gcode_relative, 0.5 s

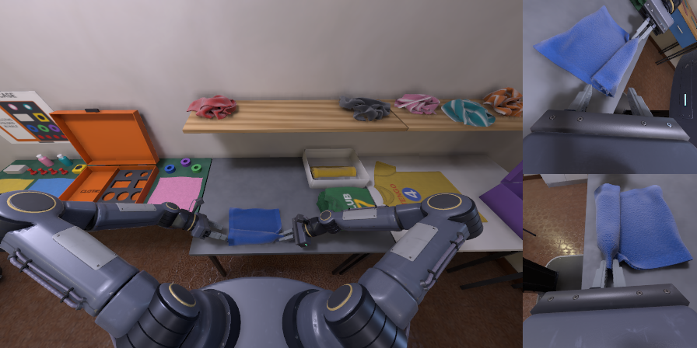R 354 -91 22, -1 75 -66, 100 1 0, 10. L 358 167 72, 0 -75 -66, -79 -40 46, 65. Base. Head 0 48. Camera 52 0 774, 67 0 -74, 0 -100 0

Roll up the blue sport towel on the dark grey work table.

T1 G91 G1 X0.0 Y0.0 Z0.0 A0.0 B0.0 C0.0 S5.0
T2 G91 G1 X-0.4 Y-18.0 Z-6.1 A4.7 B-23.6 C-22.3 S77.3
